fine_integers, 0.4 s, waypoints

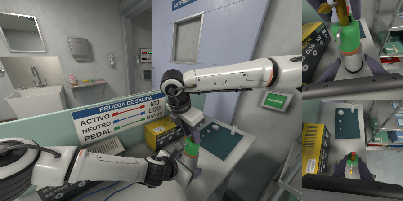R 452 -286 1068, 8 -45 -89, -99 -17 0, 39. L 453 -292 917, 33 -76 -56, -92 -40 0, 90. Base. Camera 159 -26 1368, 89 -27 -38, -29 -96 0
45205,-28552,106769,21325,-18002,5187,3946,45274,-29168,91697,20058,-13103,10652,9033,0,0,0

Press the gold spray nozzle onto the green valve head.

45179,-28543,109948,21334,-18008,5181,3946,44206,-26758,93535,20065,-13100,10643,9033,10,-2,2
